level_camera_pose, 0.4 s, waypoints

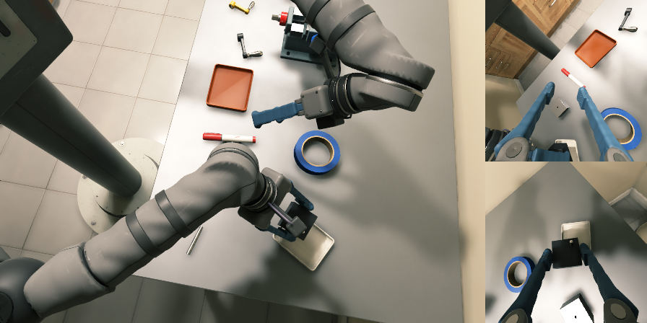R 136 660 94, 56 82 -15, -51 20 -83, 59. L 77 570 290, -61 77 16, 75 51 43, 50. Camera 748, 3 95 32, 100 -4 0
R534665274556582485449520417059 L519643322439577516575551543050

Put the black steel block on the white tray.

R540670267551576460436502423049 L519642322439577516575551543050
